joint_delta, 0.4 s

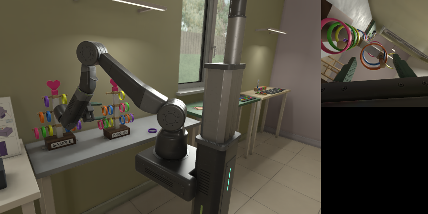R joints -30 63 84 -61 98 24, 569 34 182, 2 -99 -14, 60 -10 79, 76. Torso joints 451. Base. Camera -419 636 522, 63 -73 -27, -75 -66 3

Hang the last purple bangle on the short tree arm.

R498368618568375501500 B500500500
